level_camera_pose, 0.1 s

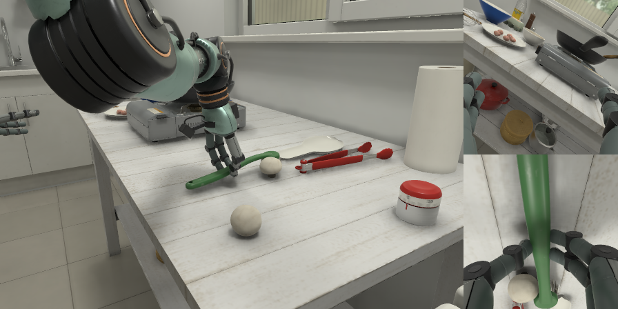R -9 259 663, 17 97 17, -56 -4 83, 16, tips 0 -17 145, 12 16 146, -12 16 146. L -600 218 944, 69 7 72, 67 -44 -60, 126, tips 0 75 145, 12 -74 147, -12 -74 147. Camera 1093, 0 33 94, 100 1 0
R498565416517597517444496583016t500500500i500500500m500500500 L350554486569507572567456440126t500500500i500500500m500500500

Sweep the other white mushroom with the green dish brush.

R498565411518597515453496588001t500521490i500483493m500484493
